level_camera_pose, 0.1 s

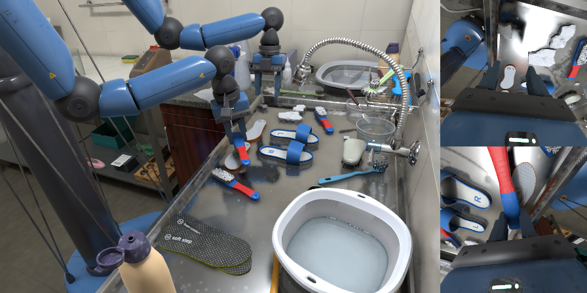R 7 423 688, 13 99 6, -98 14 -12, 28. L 122 390 907, -9 98 -18, 91 0 -42, 56. Base. Camera 478, -5 55 84, 100 10 0
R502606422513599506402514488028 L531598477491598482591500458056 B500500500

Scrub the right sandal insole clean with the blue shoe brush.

R499609416512599507402513482001
